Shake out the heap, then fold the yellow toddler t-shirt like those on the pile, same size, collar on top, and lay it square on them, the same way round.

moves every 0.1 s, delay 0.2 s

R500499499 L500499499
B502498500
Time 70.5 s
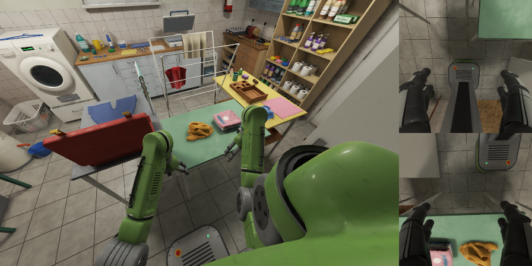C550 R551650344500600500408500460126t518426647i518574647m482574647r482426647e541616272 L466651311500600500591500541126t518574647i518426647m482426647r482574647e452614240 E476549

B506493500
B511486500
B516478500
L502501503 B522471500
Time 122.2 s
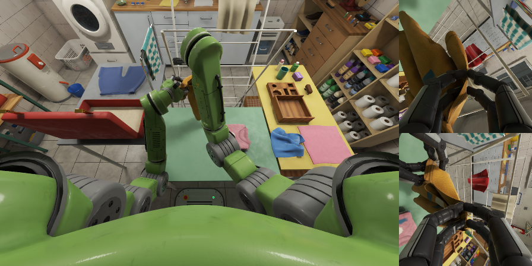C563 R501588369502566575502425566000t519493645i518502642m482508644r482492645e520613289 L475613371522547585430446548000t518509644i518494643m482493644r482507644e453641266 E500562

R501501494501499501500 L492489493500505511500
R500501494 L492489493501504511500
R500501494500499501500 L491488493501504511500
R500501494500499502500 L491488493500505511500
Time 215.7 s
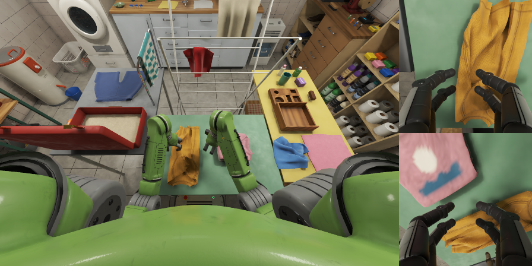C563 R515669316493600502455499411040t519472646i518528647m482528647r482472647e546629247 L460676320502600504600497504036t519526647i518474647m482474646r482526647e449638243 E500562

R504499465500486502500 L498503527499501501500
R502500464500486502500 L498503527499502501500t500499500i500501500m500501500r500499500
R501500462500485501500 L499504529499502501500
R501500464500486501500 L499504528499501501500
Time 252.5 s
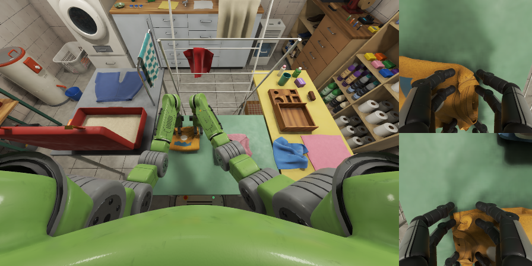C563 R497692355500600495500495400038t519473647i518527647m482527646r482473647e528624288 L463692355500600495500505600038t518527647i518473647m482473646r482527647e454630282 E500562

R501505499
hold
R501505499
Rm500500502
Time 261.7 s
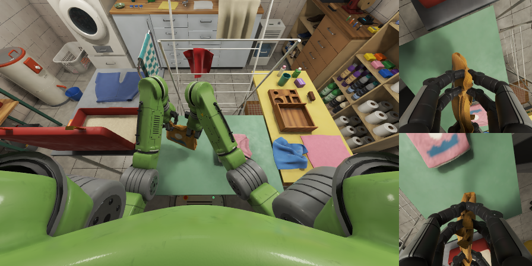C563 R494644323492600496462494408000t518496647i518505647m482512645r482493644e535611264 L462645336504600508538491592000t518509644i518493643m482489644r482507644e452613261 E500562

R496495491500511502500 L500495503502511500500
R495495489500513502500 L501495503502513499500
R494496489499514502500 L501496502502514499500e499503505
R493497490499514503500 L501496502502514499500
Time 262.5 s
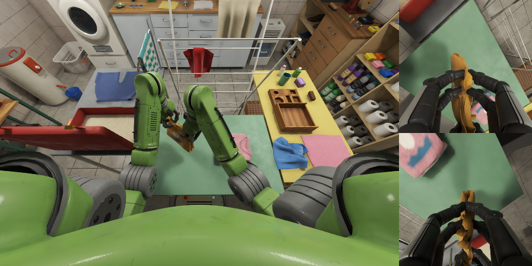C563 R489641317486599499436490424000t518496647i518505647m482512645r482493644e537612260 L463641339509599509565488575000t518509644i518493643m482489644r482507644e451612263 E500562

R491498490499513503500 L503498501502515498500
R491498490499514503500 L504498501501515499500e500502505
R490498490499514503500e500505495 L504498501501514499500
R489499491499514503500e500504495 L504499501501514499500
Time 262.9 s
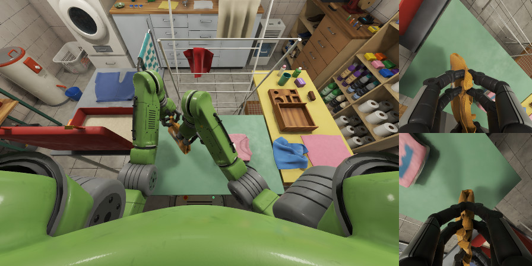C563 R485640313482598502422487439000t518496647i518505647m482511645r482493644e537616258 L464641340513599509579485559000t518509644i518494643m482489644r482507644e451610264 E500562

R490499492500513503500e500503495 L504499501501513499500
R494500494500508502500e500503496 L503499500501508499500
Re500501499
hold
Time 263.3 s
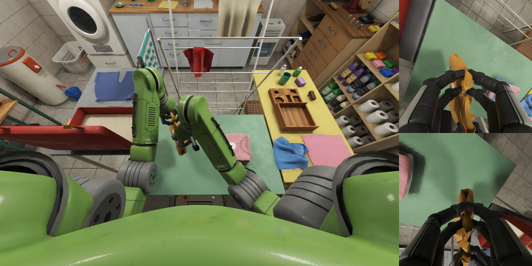C563 R480639310479598505412483455000t518496647i518505647m482511645r482493644e537617256 L466639341515599507589483543000t519509644i518494643m482489644r482507644e451609266 E500562

R501499499
hold
B500499496
B498497485
B496495470
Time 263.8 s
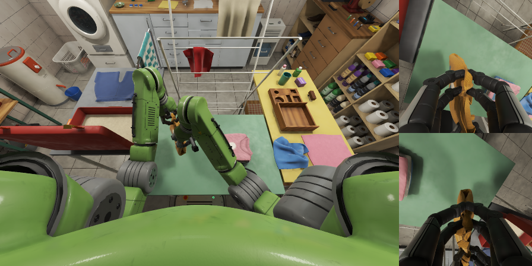C563 R480639310478597505412483456000t518496647i518505647m482511645r482493644e537617256 L466639341516598507589482542000t519509644i518494643m482489644r482507644e451609266 E500562

B495493455
B493490443
B492489435
L502499499 B492488431
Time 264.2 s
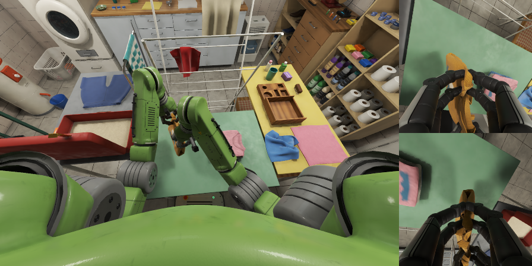C563 R481639310478598505412483456000t518496647i518505647m482511645r482493644e538617255 L466639340516598507589482542000t519509644i518494643m482489644r482507644e452609265 E500562

B492488431
B492489436
B493491444
B494493455
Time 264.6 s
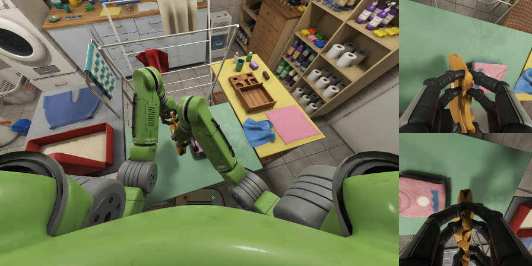C563 R480639310478597505412483456000t518496647i518505647m482511644r482493644e535617257 L466639341516598507589483542000t519509644i518494643m482489644r482507644e449609265 E500562

B496495470
B498497486
hold
hold
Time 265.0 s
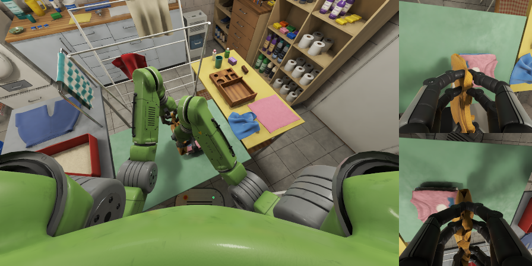C563 R480639310478597505412482456000t518496647i518505647m482511644r482493644e537617256 L466639341516598508589483542000t519509644i518494643m482489644r482507644e450609266 E500562

hold
hold
hold
hold
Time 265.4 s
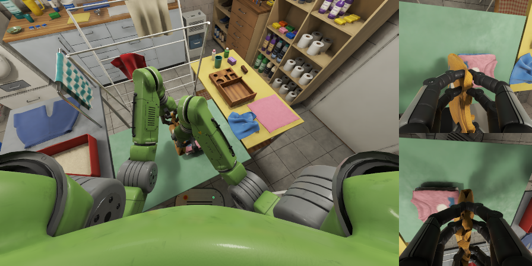C563 R480639310478597505412483456000t518496647i518505647m482511644r482493644e538617256 L466639341516598507589482542000t519509644i518494643m482489644r482507644e451609266 E500562

hold
hold
hold
hold
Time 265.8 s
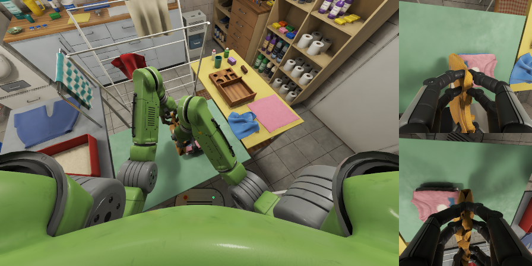C563 R480639310478597505412483456000t518496647i518505647m482511644r482493644e537617256 L466639341516598508589482542000t519509644i518494643m482489644r482507644e451609266 E500562

hold
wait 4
R503503500 L503502500
R506506502 L507505502
R508507503e505501497 L509507503
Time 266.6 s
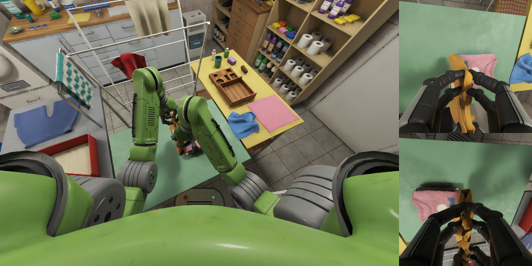C563 R480639310478597505412483456000t518496647i518505647m482511644r482493644e537617256 L466639341516598508589482542000t519509644i518494643m482489644r482507644e451609266 E500562

R509507503e505499496 L509507503
R509507503e505500496 L509507503500501500500
R509507503500501500500 L509507503
R510508503 L509507503
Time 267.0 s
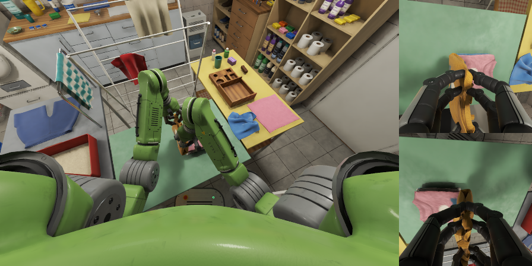C563 R483642311478597505412483456000t518496647i518505647m482511644r482493644e539617255 L469642342516598507589483542000t519509644i518494643m482489644r482507644e452611267 E500562

R510508503 L509507503
R510508504e504500497 L510507504500500501500
R511508504 L512507504500500502500
R513507504 L513507504500501502500
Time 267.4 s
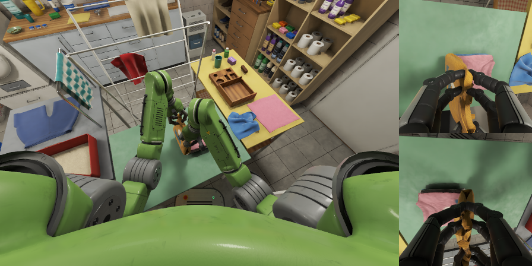C563 R488646314478597505412483457000t518496647i518505647m482511644r482493644e541618253 L474646344515599507589483541000t519509644i518494643m482489644r482507644e454614270 E500562

R513508504500500501500 L513508505499501502500
R513508505 L513508505499500503500
R513508505 L513507505499500503500
R512508504 L512508504499500502500
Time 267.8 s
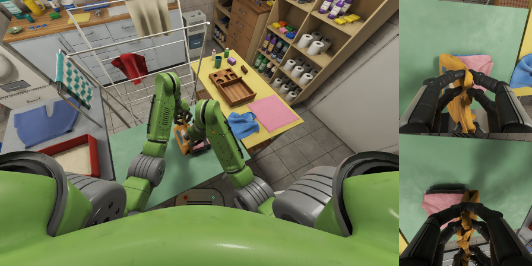C563 R492649315478597505412482457000t518496647i518505647m482511644r482493644e543620252 L478649347513599505590486541000t519509644i518494643m482489644r482507644e456615272 E500562

R511508504500500500500 L512509504499500502500
R511509504499500501500 L511509504500500503500t500479489
R511510504 L511509504499500504500
R511511504 L511511504499500504500i500527484r500470482
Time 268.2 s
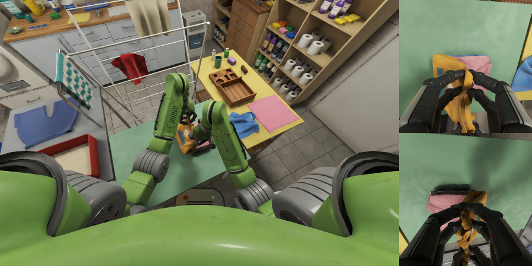C563 R498653318477597505412481457000t518496647i518505647m482511644r482493644e544621251 L483653349508600503591491542000t519509644i518494643m482489644r482507644e458615276 E500562

R510512504499500500500 L511511504499500503500m500530483
R510512504499500501500 L510512503499500503500
R509513503499500501500 L509512503499500503500t500479488i500528483m500531482r500470481
R508512503 L508512503499500504500
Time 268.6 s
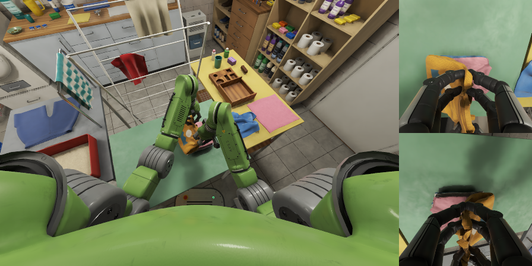C563 R502658320476597503412480457000t518496647i518505647m482511644r482493644e545623251 L488658351503600501591497542000t519509645i518493643m482489644r482507644e462615280 E500562

R508512502499500501500 L508511503499500504500
R507511502 L507511502499500503500
R506511501 L506511501499500503500
R505511501500500500500 L506511501499501503500
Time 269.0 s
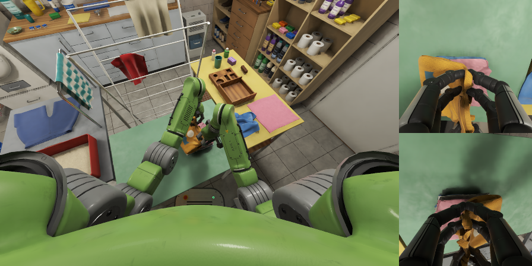C563 R506664322475597501413478457000t518496647i518505647m482511645r482493644e545625251 L492664353497600499591503542000t519509645i518493643m482489645r482507644e465616283 E500562

R505511501499500500500 L505510502499501503500
R504510502 L504510501499500503500
R504510502 L504510501499500503500
R503510500 L504510501499500503500
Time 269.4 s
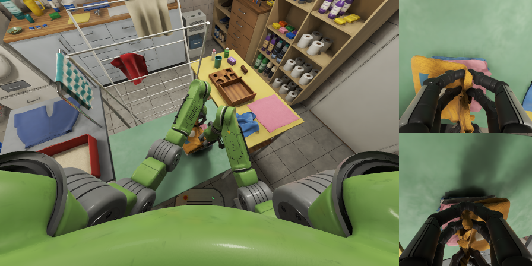C563 R508669323474597500413477457000t518496647i518505647m482511645r482493644e546627251 L494669354492600496591509541000t519509645i518493643m482489645r482506644e468616286 E500562

R502509500499500500500 L503509500499500502500
R501506499 L501506499
R500502499
hold
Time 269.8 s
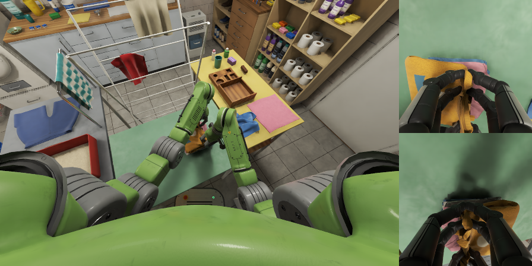C563 R510673323474597499413476457000t518496647i518505647m482511644r482493644e546628251 L496673354488599494590513541000t519509645i518493643m482489645r482506644e470616288 E500562

hold
hold
hold
R499500500
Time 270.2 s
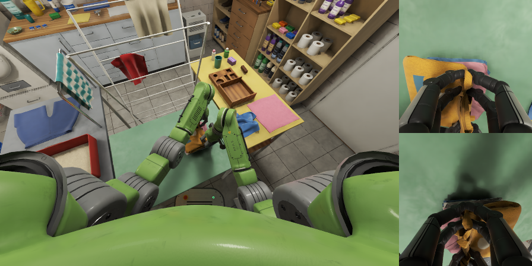C563 R510674324474597499413476457000t518496647i518505647m482511644r482493644e546628251 L496674354488599494590513541000t519509645i518493643m482489645r482506644e471616288 E500562

hold
R499500499
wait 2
R500502499 L500502499500500501500
R500504499 L500504499
R500505499 L501505500500500501500
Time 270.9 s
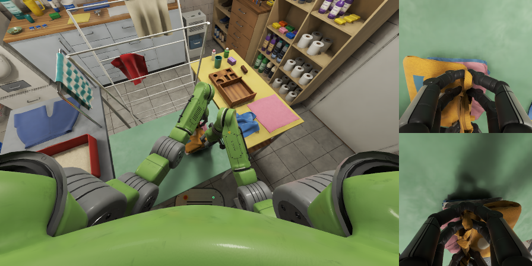C563 R510674324474597499413476457000t518496647i518505647m482511644r482493644e546628251 L496674354488599494590514541000t519509645i518493643m482489645r482506644e471616288 E500562

R501506499 L501505500499500501500
R501506500499500500500 L500505499499500501500
R501507500 L500507499500500501500
R501508499499500499500 L501508499500500501500
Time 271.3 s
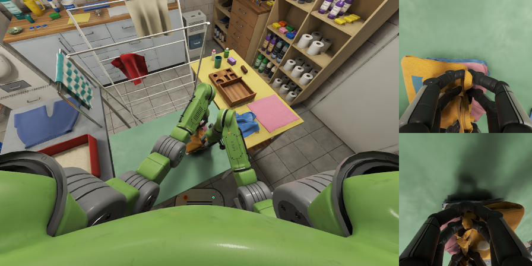C563 R510676324474597499413476457000t518496647i518505647m482511644r482493644e546629251 L496675355486599493590515541000t519509645i518493643m482489645r482506644e472615290 E500562

R501509499 L501508499
L500509499500500501500
hold
L500508499
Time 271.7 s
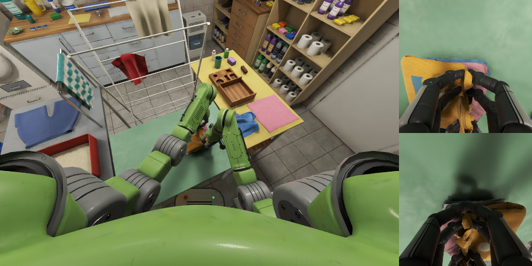C563 R510677325474596499413476457000t518496647i518505647m482511644r482493644e546629253 L497676356485599493590516541000t519509645i518493643m482489645r482506644e473615292 E500562

hold
hold
R500505499 L500505499499500502500
R500502499t500525484i500463474m500470483r500529482 L501502499498500503500t499480489i500527485m500530484r500472483
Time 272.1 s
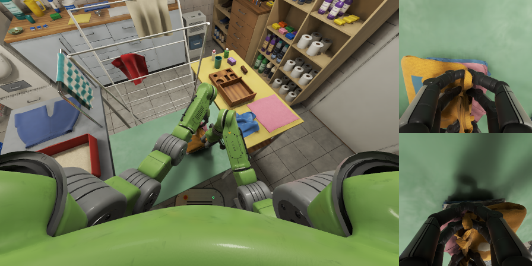C563 R510677325473596499413476457000t518496647i518505647m482512644r482494644e546629252 L497676356484599493589517541000t519509645i518493643m482488644r482506644e473615292 E500562

Rt500518489i500472482m500476489r500523488 Lt499482491i500524487m500527486r500475485
R501503499t500505496i500489493m500488497r500509497 L501503500t500483492i500522488m500525487r500477487
R502503499t500492500i500506499m500500502r500495502 L502503499t500488494i500516492m500520491r500483491
R503504500t500495500i500505500m500498502r500497502 L503503499t500498499i500503500m500507498r500497499
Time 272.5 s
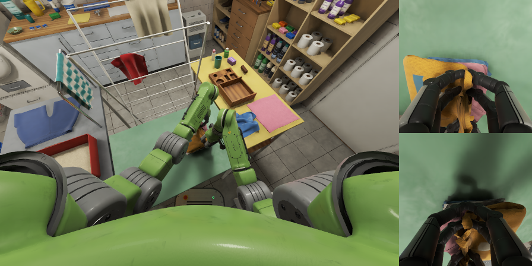C563 R510676324474596499413476457000t518495647i518505647m482512645r482493645e546629252 L497676355482598491589521541000t519509645i518493644m482488645r482506644e474613292 E500562

R503504500500500497500t500492501i500509501m500502502r500491502 L503503500t500505501i500493502m500498501r500507502
R503503500500501496500t500496500i500505500m500500501r500494501 L503504501t500506502i500491503m500497502r500510503
R502504500501501495500t500494500i500506500m500504501r500492501 L503503501501500499500t500508502i500489503m500496502r500511502
R502504500t500498500i500502500m500501501r500498500 L502503500501500498500t500505500i500491502m500497501r500509501
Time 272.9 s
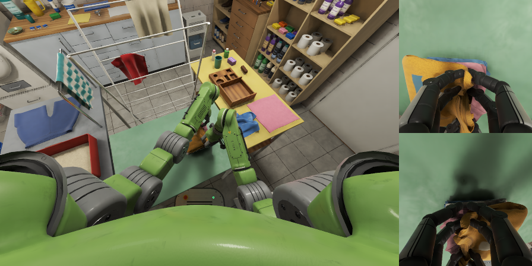C563 R511676325476597499412478457008t518488647i518512647m482515647r482487647e546629252 L498676356481598491589521541006t519512646i518490645m482485646r482510645e475613293 E500562

R502504499500500496500t500495500i500505500m500504500r500497500 L501503499502500497500t500504500m500496501r500505500
R502504499500501496500t500497500i500503500m500502500 L501503499502500497500t500501500i500498500
R502504500501501496500t500495500i500505500m500504500r500496500 L501503500501500497500t500503500i500497499m500496500r500504500
R502504500t500498500i500503500r500498500 L501504500501500498500
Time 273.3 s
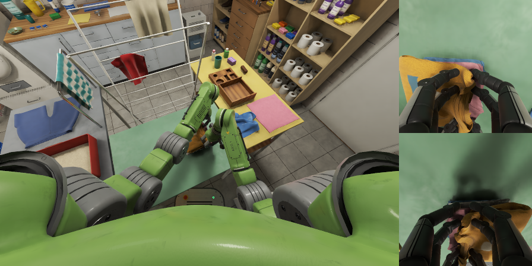C563 R512676325480598501411482457018t518483647i518516647m482519647r482482647e546629252 L499676356484598493589517541022t519519647i518481647m482480647r482519647e474614292 E500562

R502504499500500497500t500496500i500505500m500504501r500495500 L501503499501500498500t500504500i500497500m500496501r500503500
R503504499500500497500t500498500i500503500m500503501 L501503499501500498500m500496501r500502500
R502504500500500497500t500496500i500505500m500505501r500494500 L501503500501500498500t500503500i500497500m500495501r500503500
R502504500i500503500 L501503500501500498500i500497500
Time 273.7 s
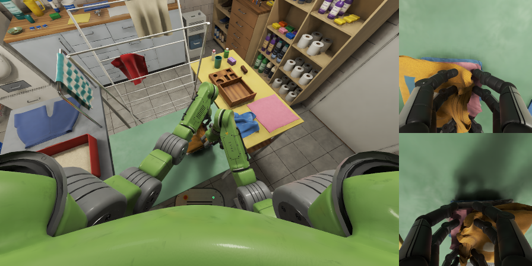C563 R513676326483598503411485458027t518478647i518521647m482524646r482479647e545629252 L500676357487599494590515541028t519522647i518478646m482476646r482523647e473615292 E500562

R502504499500500498500t500496500i500504500m500505501r500493500 L501503499501500498500t500504500i500496500m500495501r500503500
R502504499500500498500 L501503499t500503500
R502503499500500497500t500497500i500503500m500504501r500493500 L501503499501500499500t500503500i500497500m500496501r500503500
L501503499
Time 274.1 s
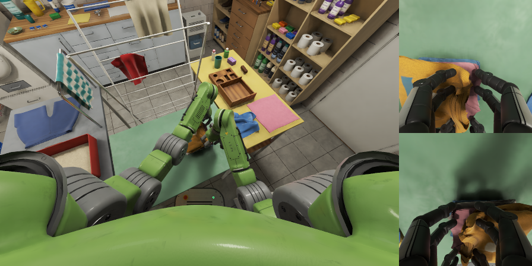C563 R514676326484599503410487457035t518474647i518525647m482528646r482474646e545628251 L500676357489599495590512541035t519526647i518474647m482472646r482526647e473615291 E500562

R501504499m500502500r500499500
Rr500502500
Lm500499501
Rm500500501r500502500
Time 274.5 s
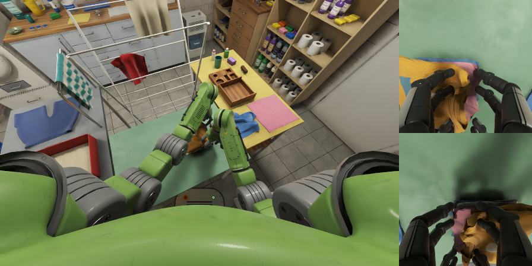C563 R514676326485599504410488457040t518472647i518528647m482531646r482470646e545628251 L501676357489599495590512542040t519528647i518472647m482470646r482528647e473615291 E500562

Rm500499501r500502500 Lm500500501
R500501498m500498501r500502500 L499501499
R500498499 L500498499m500501501
R501497499m500498501 L500496499
R501495499m500498501 L501495499m500501501
R502494500m500497501 L502494500m500502501
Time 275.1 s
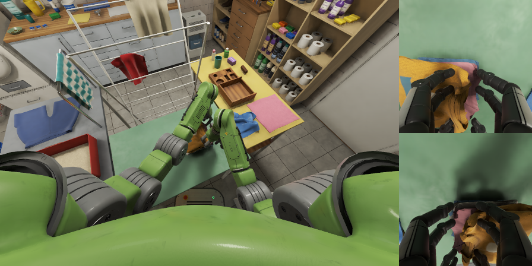C563 R515676326486599503410489457040t518472647i518528647m482530646r482472646e545628251 L501675357489599495590512542040t519528647i518472647m482470647r482528647e473615291 E500562

R502493500 L503493500m500502500
R503493500m500498500 L503493500
R503493501m500500499 L503493500
R504493502 L503493501
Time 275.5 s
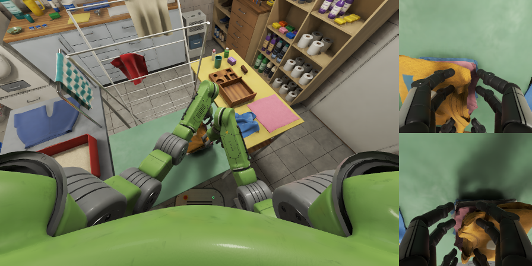C563 R515674326486599503410489457040t518472647i518528647m482528648r482472646e545627251 L502673357489599495590512542040t519528647i518472647m482471648r482528647e474614291 E500562

R504494501 L503494501m500500499
R502496500 L502496500
hold
hold
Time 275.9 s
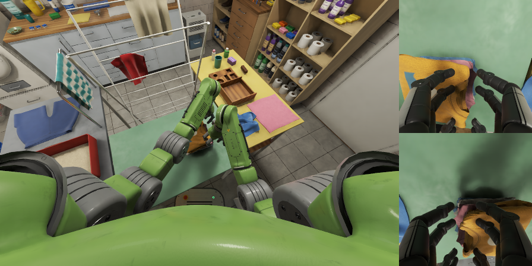C563 R517671327486599503410489457040t518472647i518528647m482528647r482472646e545626252 L503671358489599495590512542040t519528647i518472647m482472647r482528647e475612292 E500562

hold
hold
hold
L499500500
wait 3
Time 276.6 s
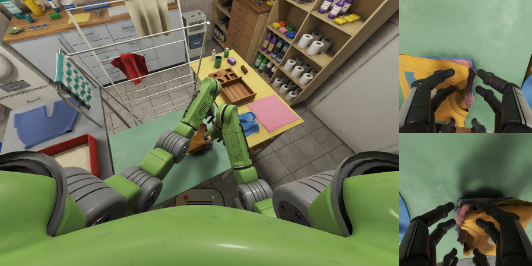C563 R517671327487599503410489457040t518472647i518528647m482528647r482472646e545626252 L504670358490599495590511542040t519528647i518472647m482472646r482528647e475612292 E500562

R501501499 L500501499
R502503500 L501503500
R503505500 L502504500
R503505500 L502504500
R503505500 L502505501
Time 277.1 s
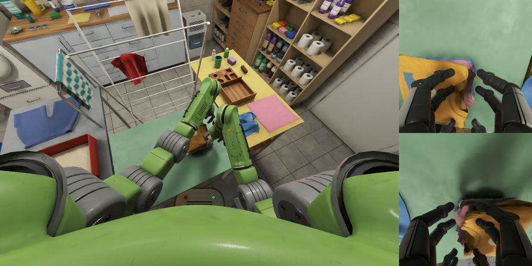C563 R518672327486599503410489457040t518472647i518528647m482528647r482472646e546626252 L504671358489599495590512542040t519528647i518472647m482472646r482528647e475612293 E500562

R502506499 L502506501
R503506499 L502506501
R503506499 L501507500
R502506499 L501505500
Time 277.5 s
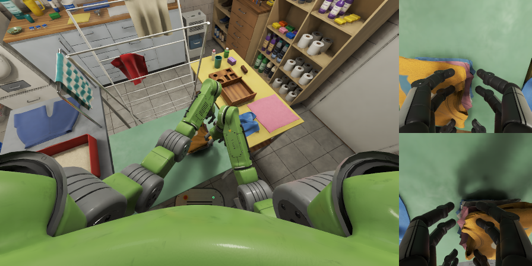C563 R519674327486599503410489457040t518472647i518528647m482528647r482472646e546627252 L505673359489599495590512541040t519528647i518472647m482472646r482528647e476613293 E500562

R502505499 L501504500
R501503499m500499500 L500503500
hold
R500500499 L499500499
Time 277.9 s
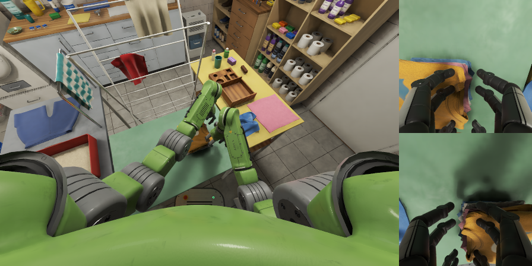C563 R520676327486599503410489457040t518472647i518528647m482529646r482472646e546628251 L506676360489599495590512542040t519528647i518472647m482471646r482528647e476613294 E500562

R501498499m500498500 L500498500m500501501
R502496499 L501495500
R502493500 L501491500m500502501
R501490499m500498500 L501489499m500502500
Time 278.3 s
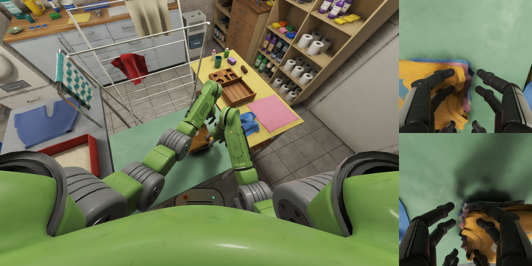C563 R521676327486599503410489457040t518472647i518528647m482529646r482472646e546628251 L506676360489599495590512542040t519528647i518472647m482471646r482528647e476613294 E500562

R501489499 L500489499
R501488499 L500489499m500500499
R501489498m500501500 L499488499
R501488498m500501500 L499487499
